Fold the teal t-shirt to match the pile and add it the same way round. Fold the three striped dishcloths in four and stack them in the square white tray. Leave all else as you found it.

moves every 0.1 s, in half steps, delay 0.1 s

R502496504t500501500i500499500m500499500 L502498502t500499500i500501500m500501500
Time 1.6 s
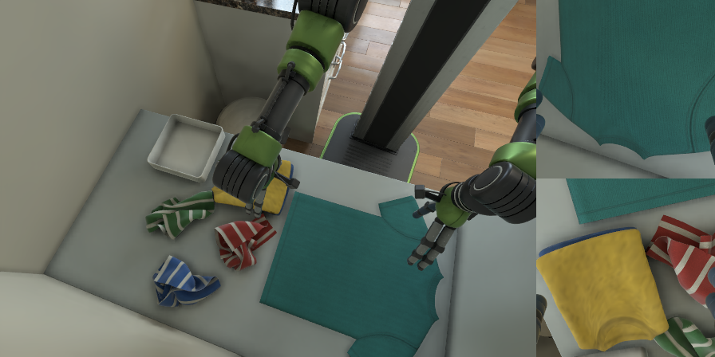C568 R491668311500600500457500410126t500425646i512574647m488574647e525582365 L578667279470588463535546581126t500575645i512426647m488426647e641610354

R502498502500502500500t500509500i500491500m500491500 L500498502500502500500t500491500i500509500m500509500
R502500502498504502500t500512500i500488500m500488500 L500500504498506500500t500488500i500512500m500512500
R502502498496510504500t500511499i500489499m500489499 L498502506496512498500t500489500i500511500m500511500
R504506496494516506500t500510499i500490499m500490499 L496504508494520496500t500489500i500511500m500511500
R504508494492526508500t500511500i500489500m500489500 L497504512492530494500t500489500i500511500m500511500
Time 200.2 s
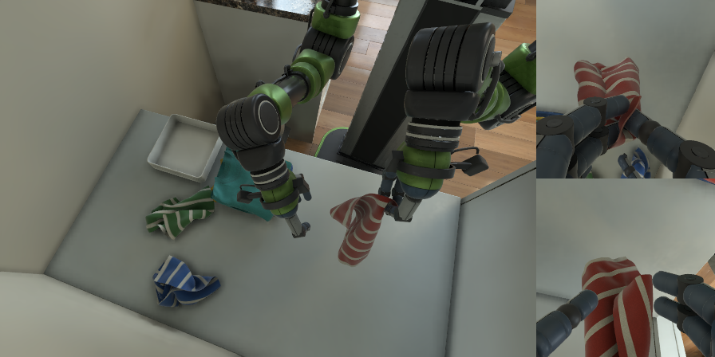C568 R510642288540591495495507600044t500469645i512530647m488530647e527626377 L546618283498598480489479403000t500506646i512494647m488497647e609623341

R467546520512502467500
R477550517510504467500
R489552515508506465500
R499558512504508466500
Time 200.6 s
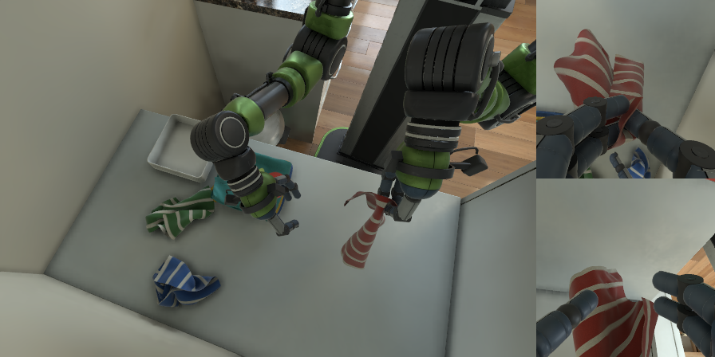C568 R505650291555583500497502600044t500469645i512530647m488530647e523625377 L546618283498598480489479403000t500506646i512494647m488497647e609623341

R505562512502510466500
R513566509500510466500
R518568507500510466500
R520560505500508470500
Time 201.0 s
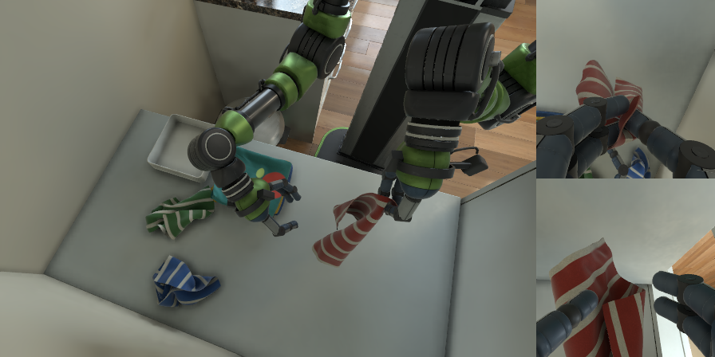C568 R506659292570571498502501600044t500469645i512530647m488530647e522625378 L546618283498598480489479403000t500506646i512494647m488497647e609623341

R520550503499508476500
R516532503
hold
R506506502500502498500
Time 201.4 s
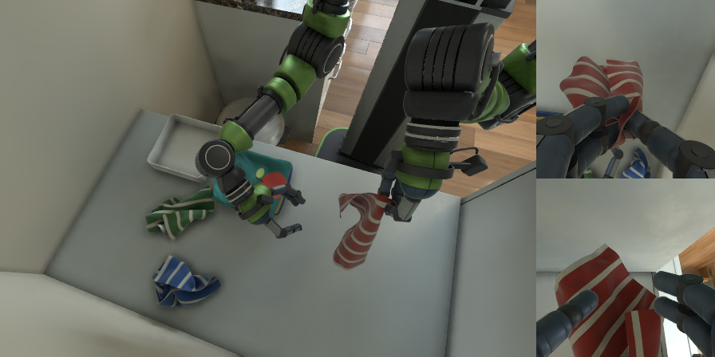C568 R509667293578562496505500600044t500469645i512530647m488530647e522625379 L546618283498598480489479403000t500506646i512494647m488497647e609623341

hold
hold
hold
hold
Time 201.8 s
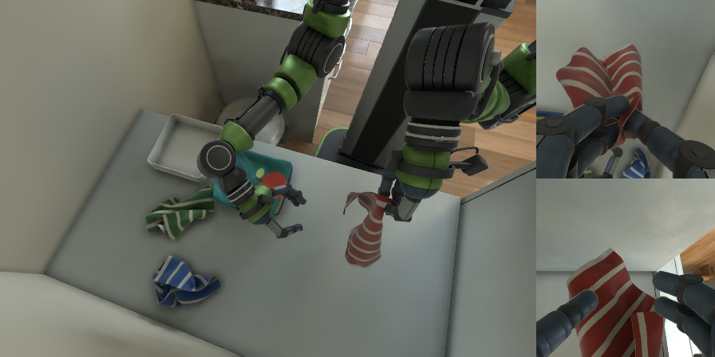C568 R509667293579561495506500600044t500469645i512530647m488530647e522625379 L546618283498598480489479403000t500506646i512494647m488497647e609623341

hold
hold
hold
hold
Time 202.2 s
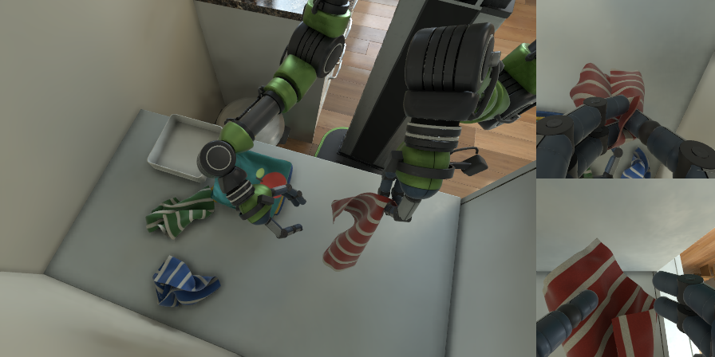C568 R509667293579562495506500600044t500469645i512530647m488530647e522625379 L546618283498598480489479403000t500506646i512494647m488497647e609623341

hold
hold
hold
hold
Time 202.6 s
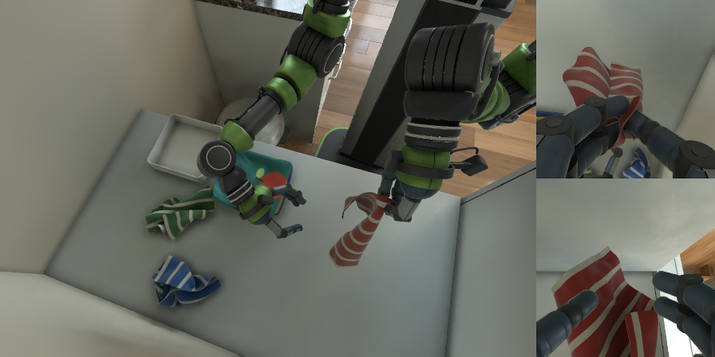C568 R509667293579562495506500600044t500469645i512530647m488530647e522625379 L546618283498598480489479403000t500506646i512494647m488497647e609623341

hold
hold
hold
hold
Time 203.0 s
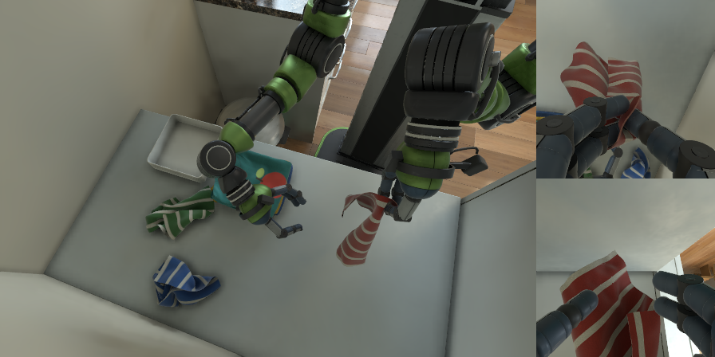C568 R509667293579562495506500600044t500469645i512530647m488530647e522625379 L546618283498598480489479403000t500506646i512494647m488497647e609623341

hold
hold
hold
hold
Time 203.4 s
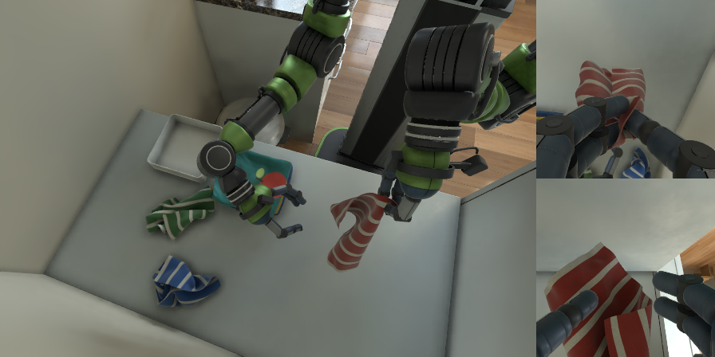C568 R509667293579562495506500600044t500469645i512530647m488530647e522625379 L546618283498598480489479403000t500506646i512494647m488497647e609623341

hold
hold
hold
hold
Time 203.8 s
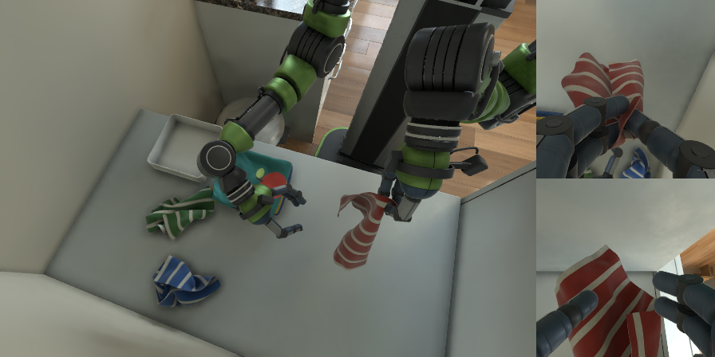C568 R509667293579562495506500600044t500469645i512530647m488530647e522625379 L546618283498598480489479403000t500506646i512494647m488497647e609623341

hold
hold
hold
hold
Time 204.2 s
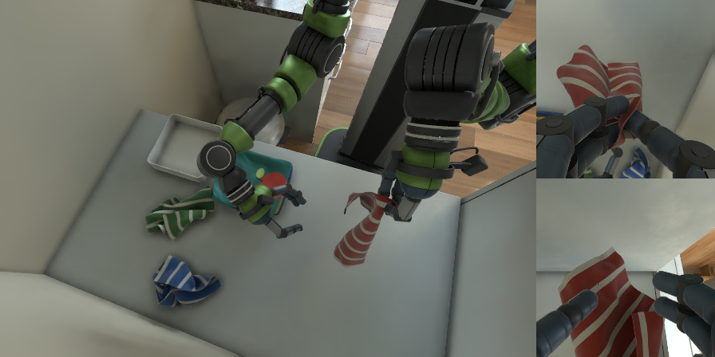C568 R509667293579562495506500600044t500469645i512530647m488530647e522625379 L546618283498598480489479403000t500506646i512494647m488497647e609623341

hold
hold
hold
hold
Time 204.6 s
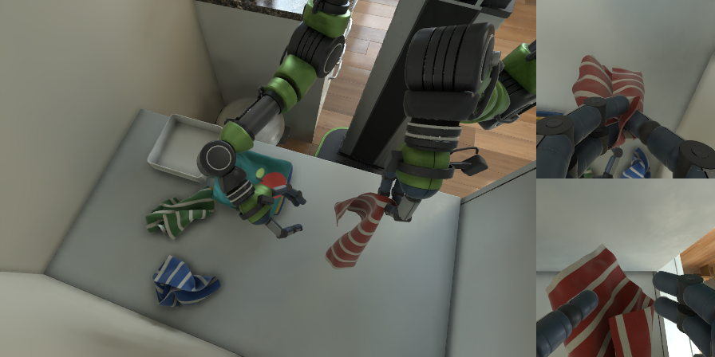C568 R509667293579562495506500600044t500469645i512530647m488530647e522625379 L546618283498598480489479403000t500506646i512494647m488497647e609623341

hold
hold
hold
hold
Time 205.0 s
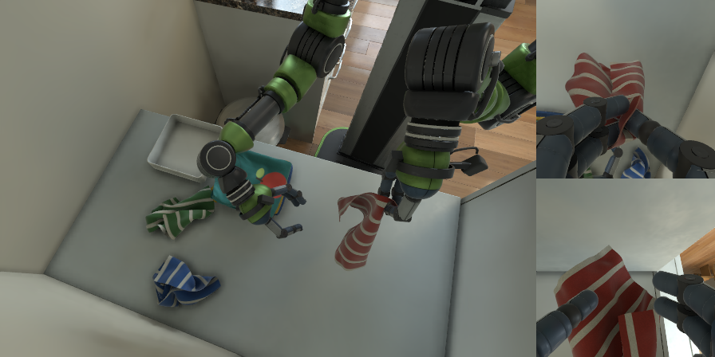C568 R509667293579562495506500600044t500469645i512530647m488530647e522625379 L546618283498598480489479403000t500506646i512494647m488497647e609623341

hold
hold
hold
hold
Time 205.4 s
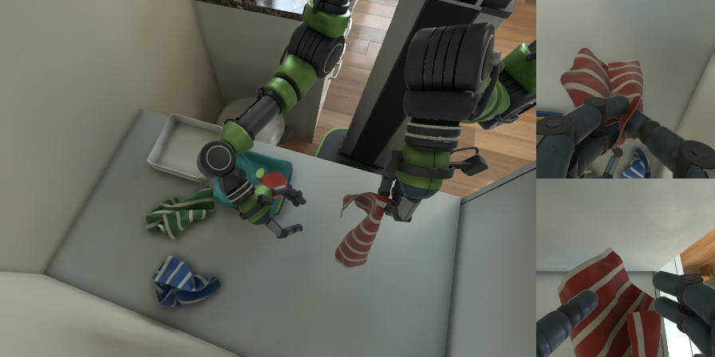C568 R509667293579562495506500600044t500469645i512530647m488530647e522625379 L546618283498598480489479403000t500506646i512494647m488497647e609623341

hold
hold
hold
hold
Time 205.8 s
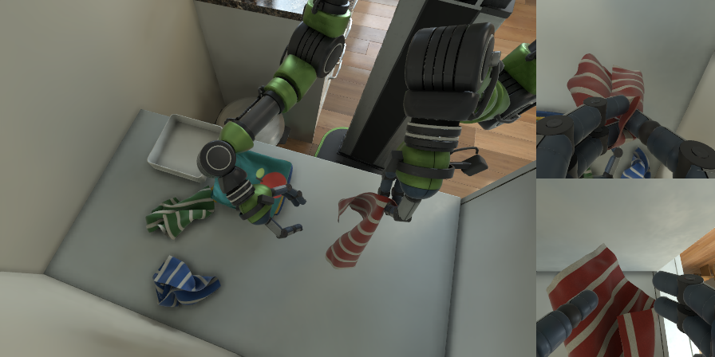C568 R509667293579562495506500600044t500469645i512530647m488530647e522625379 L546618283498598480489479403000t500506646i512494647m488497647e609623341

hold
hold
hold
hold
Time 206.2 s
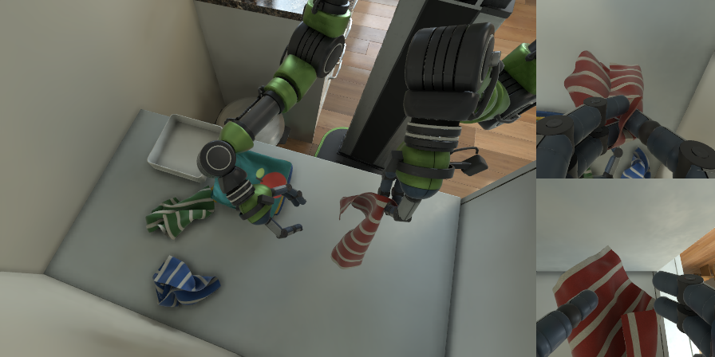C568 R509667293579562495506500600044t500469645i512530647m488530647e522625379 L546618283498598480489479403000t500506646i512494647m488497647e609623341

hold
hold
hold
hold
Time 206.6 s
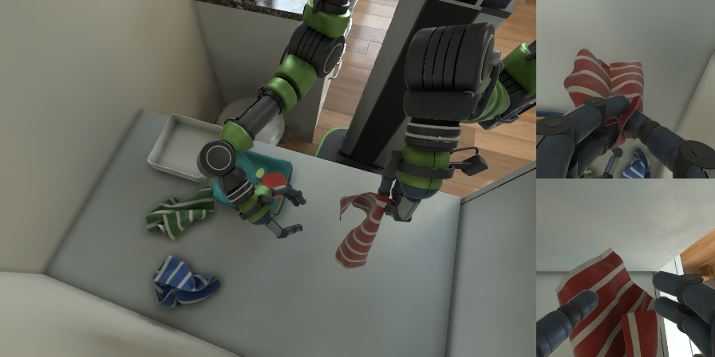C568 R509667293579562495506500600044t500469645i512530647m488530647e522625379 L546618283498598480489479403000t500506646i512494647m488497647e609623341

hold
hold
hold
hold
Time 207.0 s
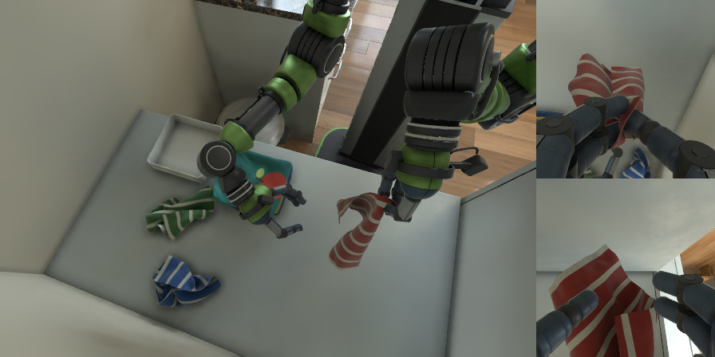C568 R509667293579562495506500600044t500469645i512530647m488530647e522625379 L546618283498598480489479403000t500506646i512494647m488497647e609623341

hold
hold
hold
hold
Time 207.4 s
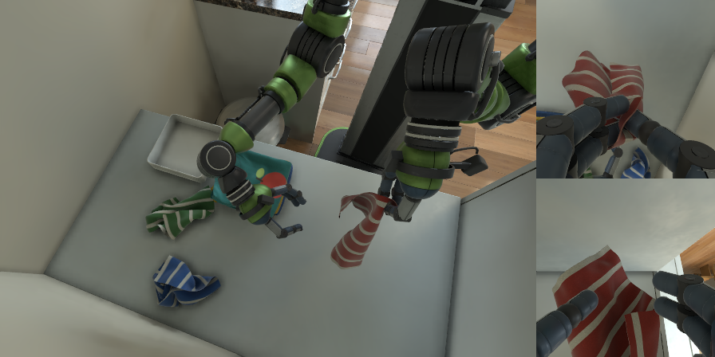C568 R509667293579562495506500600044t500469645i512530647m488530647e522625379 L546618283498598480489479403000t500506646i512494647m488497647e609623341

hold
hold
hold
hold
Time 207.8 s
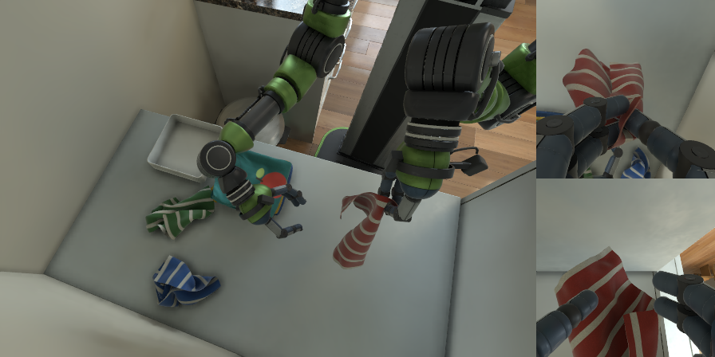C568 R509667293579562495506500600044t500469645i512530647m488530647e522625379 L546618283498598480489479403000t500506646i512494647m488497647e609623341

hold
hold
hold
hold
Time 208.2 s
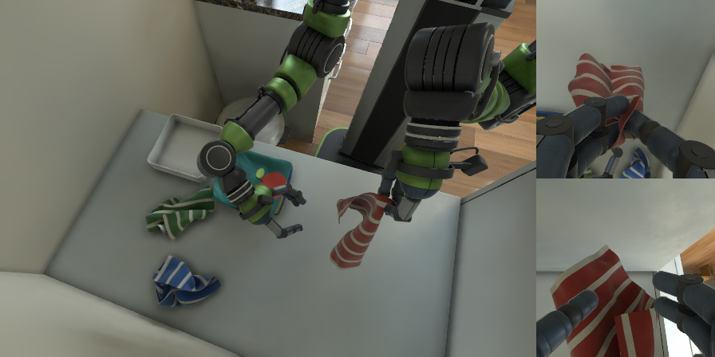C568 R509667293579562495506500600044t500469645i512530647m488530647e522625379 L546618283498598480489479403000t500506646i512494647m488497647e609623341

hold
hold
hold
hold
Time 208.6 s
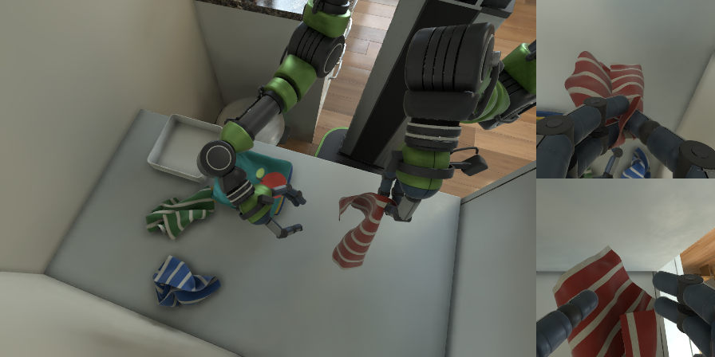C568 R509667293579562495506500600044t500469645i512530647m488530647e522625379 L546618283498598480489479403000t500506646i512494647m488497647e609623341

hold
hold
hold
hold
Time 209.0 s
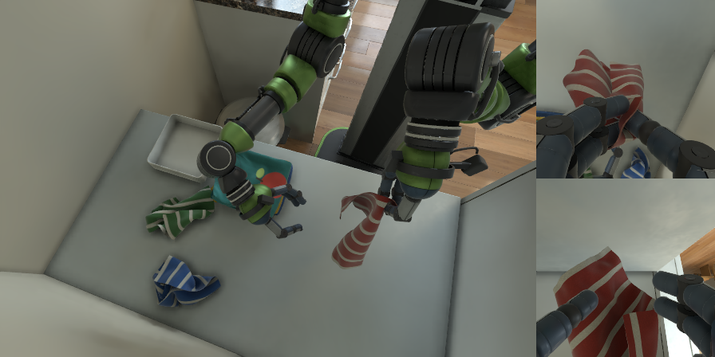C568 R509667293579562495506500600044t500469645i512530647m488530647e522625379 L546618283498598480489479403000t500506646i512494647m488497647e609623341

hold
hold
hold
hold
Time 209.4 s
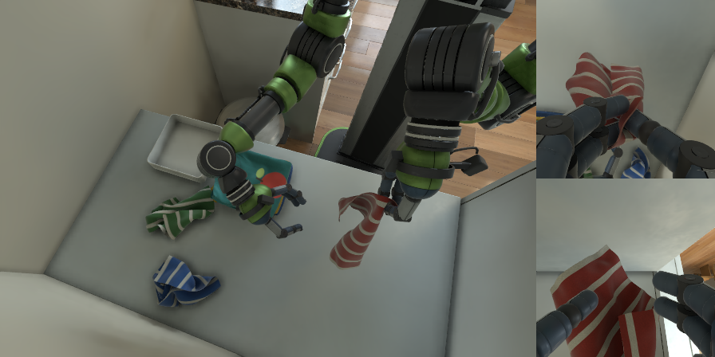C568 R509667293579562495506500600044t500469645i512530647m488530647e522625379 L546618283498598480489479403000t500506646i512494647m488497647e609623341

hold
hold
hold
hold
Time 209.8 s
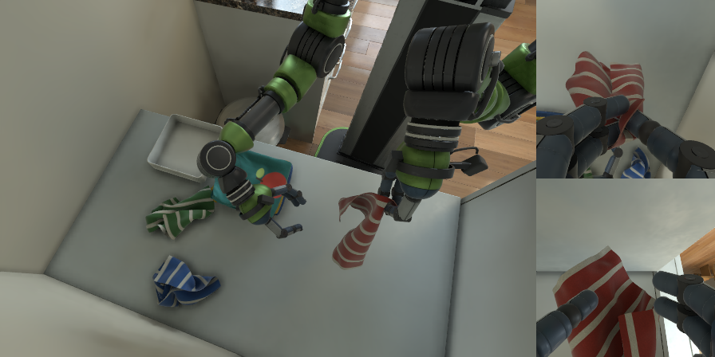C568 R509667293579562495506500600044t500469645i512530647m488530647e522625379 L546618283498598480489479403000t500506646i512494647m488497647e609623341

hold
hold
hold
hold
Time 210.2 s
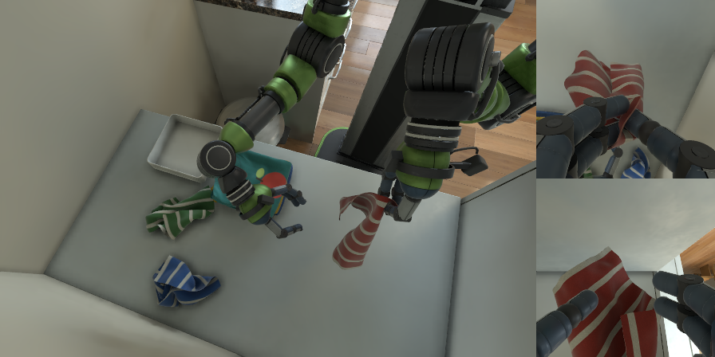C568 R509667293579562495506500600044t500469645i512530647m488530647e522625379 L546618283498598480489479403000t500506646i512494647m488497647e609623341

hold
hold
hold
hold
hold
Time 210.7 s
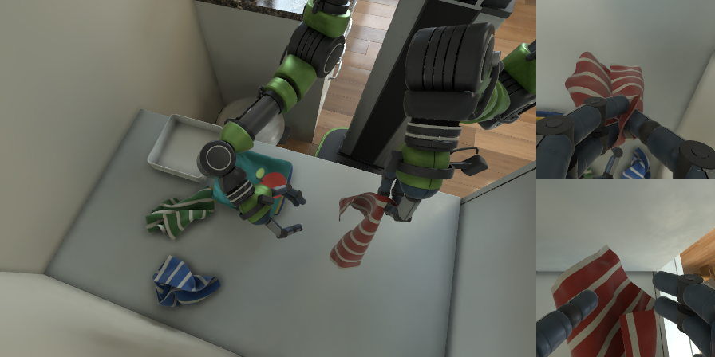C568 R509667293579562495506500600044t500469645i512530647m488530647e522625379 L546618283498598480489479403000t500506646i512494647m488497647e609623341

hold
hold
hold
hold
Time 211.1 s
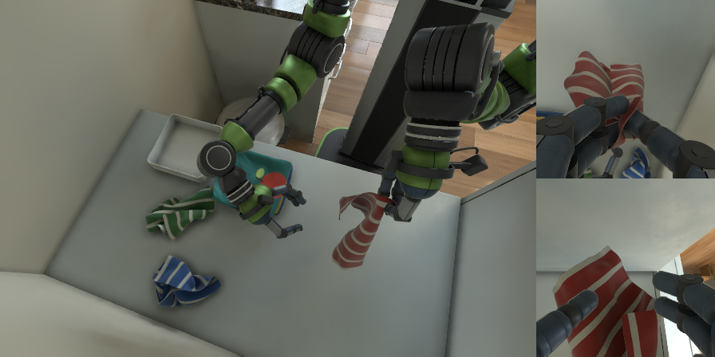C568 R509667293579562495506500600044t500469645i512530647m488530647e522625379 L546618283498598480489479403000t500506646i512494647m488497647e609623341

hold
hold
hold
hold
hold
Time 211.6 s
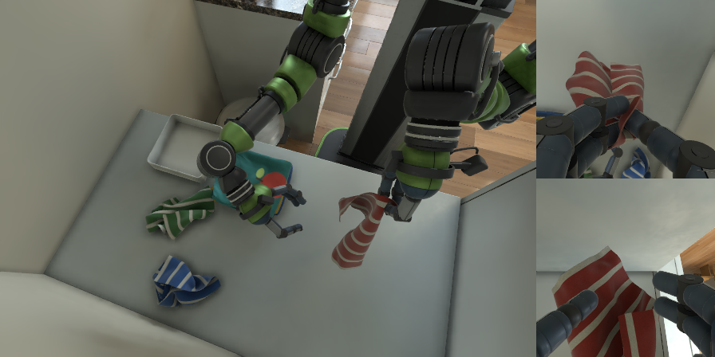C568 R509667293579562495506500600044t500469645i512530647m488530647e522625379 L546618283498598480489479403000t500506646i512494647m488497647e609623341

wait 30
R504496500500498500500t500502500i500497500m500498500
R506496500500496500500t500505500i500495500m500495500 L502498500500502500500
R508492496500492500500 L502498500500506500500
R512490493500488500500t500504499i500497499 L502498498500510500500
R514486491500484500500t500511497i500491498m500491498 L502498498498512500500
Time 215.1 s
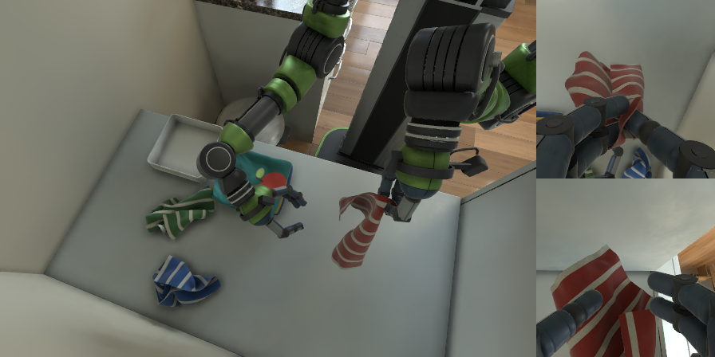C568 R510667292579561497504500600036t500473645i512526647m488526646e521625378 L546618283498598480488480403000t500506646i512494647m488497647e609623340

R518484491500482502500t500503499i500497499m500497499 L502500498498514500500
R517482489500480502500t500498501i500501500m500501500 L502500498500514500500
R519482489500480502500i500504501m500504501 L504500498500516502500
R519482487500478500500 L504498496500516502500
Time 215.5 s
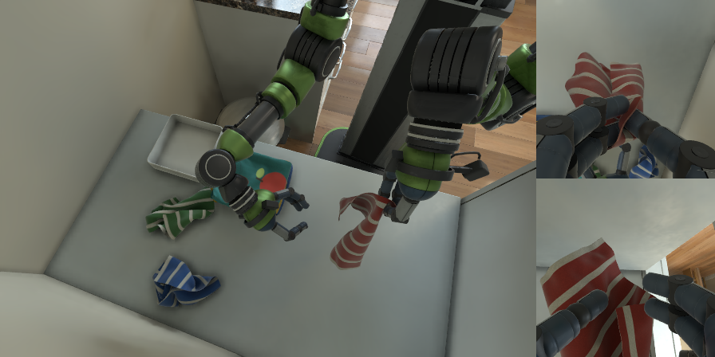C568 R512665291578562505494500600030t500476645i512523646m488523646e520623375 L546618283496598480481479404000t500506646i512494647m488497647e610624341

R519482487498478500500 L504498496500516502500
R519482487498478502500 L502498496500516500500
R519482487498478502500 L500498496500516500500
R519482487500478502500 L500498498500516500500
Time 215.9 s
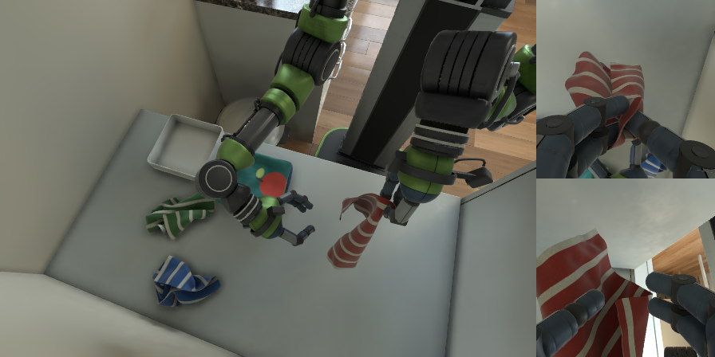C568 R514662289577562513483501598033t500474645i512525646m488525646e518621370 L546618282494598480473479406000t500506646i512494647m488497647e611624340

R519480487500478500500 L502498498500516500500
R519482487500478500500 L502498496500516500500
R519480487500478502500 L502498496500516500500
R519482487500478502500 L502498496500516500500
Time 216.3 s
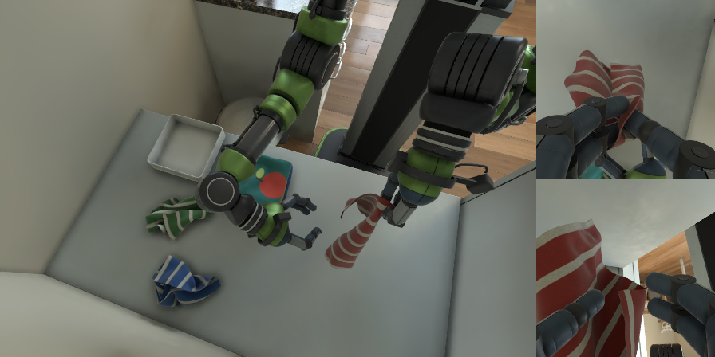C568 R517659287575563522471501596033t500474645i512525646m488525646e517619365 L545618281493598481465479409000t500506646i512494647m488497647e612624340

R519480487500478502500 L502498498500518502500
R519482489500478500500 L502498498498518502500
R519480489498478500500 L502500496498516502500
R519482489498478502500 L502500496500516500500
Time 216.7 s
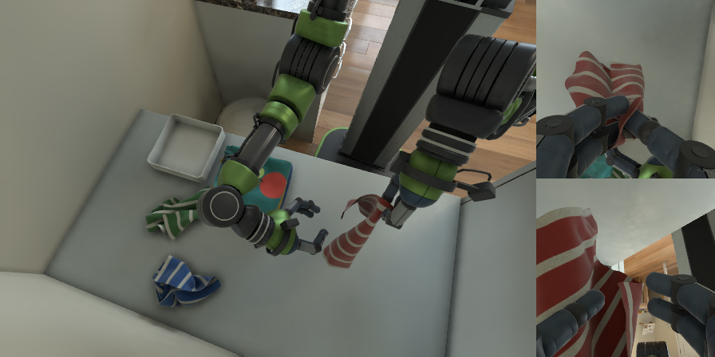C568 R520657285571563531460500592033t500474645i512525646m488525646e516615359 L545618280490598481457479412000t500506646i512494647m488497647e613625340

R519480487498478502500 L502500498500516500500
R521482487500478502500 L500498498500516500500
R519482487500478500500 L500498496500516500500
R519482489500480500500 L500498496500516500500
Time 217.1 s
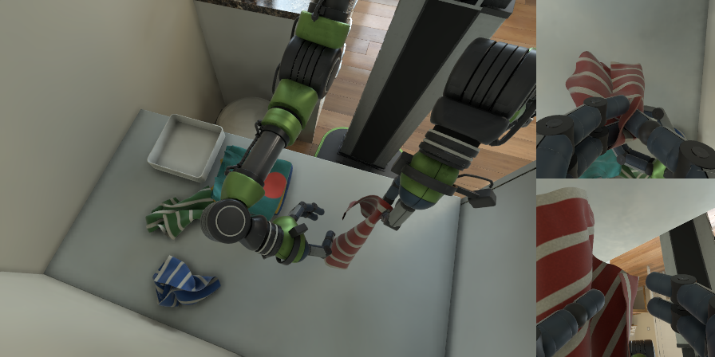C568 R522654283567564539449501586033t500474645i512525646m488525646e516612354 L545618280489598482449479416000t500506646i512494647m488497647e615625339

R519482489500480502500 L502498496500516500500
R518484491500482502500 L502498498500516500500
R516484491500482502500 L502498498500514500500
R514488493
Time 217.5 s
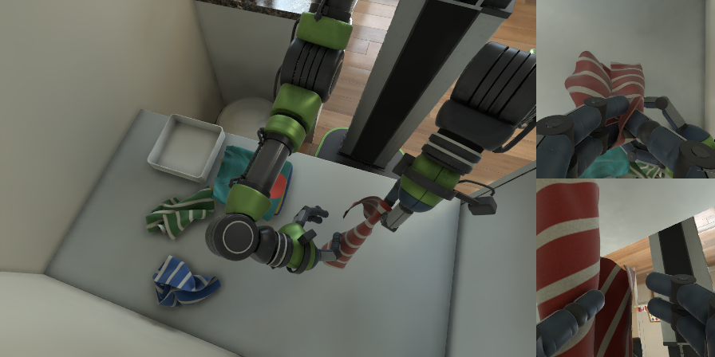C568 R525652281562564546440500580033t500474645i512525646m488525646e516609349 L545618279488598483442479421000t500506646i512494647m488497647e615625338

R510492495500490500500 L502498500500506502500
hold
hold
hold
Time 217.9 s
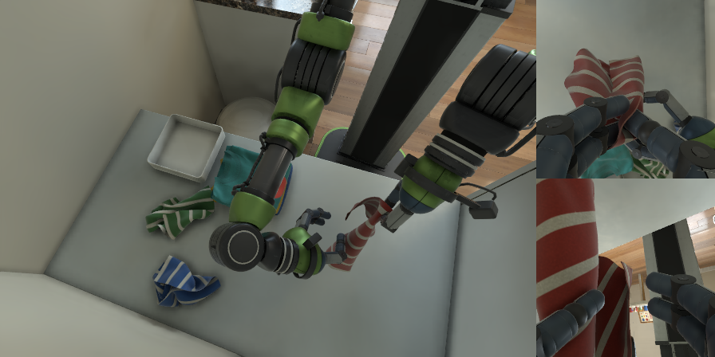C568 R526651280559564549436500577033t500474645i512525646m488525646e516606345 L545618278487598484440479423000t500506646i512494647m488497647e616625338

hold
hold
hold
hold
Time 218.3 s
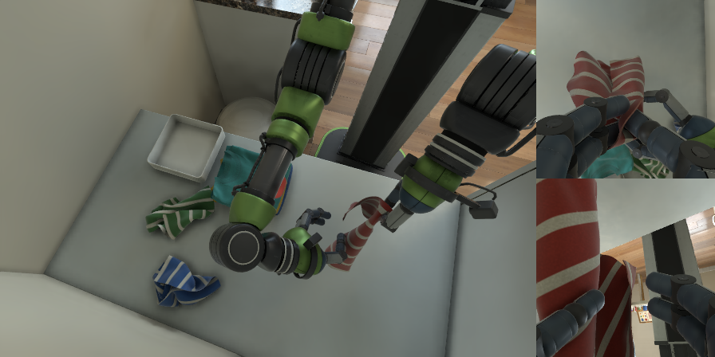C568 R526651280559564549436500577033t500474645i512525646m488525646e517606345 L545618279487598484440479423000t500506646i512494647m488497647e616625338

hold
hold
hold
hold
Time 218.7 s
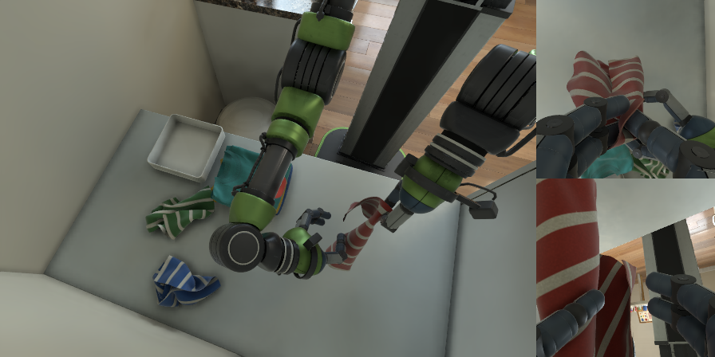C568 R526651280559564549436500577033t500474645i512525646m488525646e516606345 L545618279487598484440479423000t500506646i512495647m488497647e616625338

hold
hold
hold
hold
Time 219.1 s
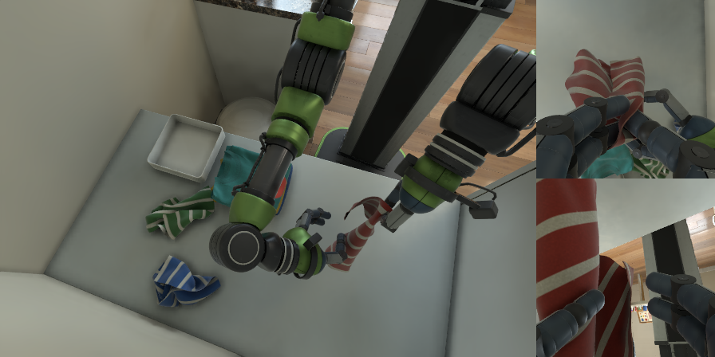C568 R526651280559564549436500577033t500474645i512525646m488525646e516606345 L545618279487598484440479423000t500506646i512495647m488497647e616625338

hold
hold
hold
hold
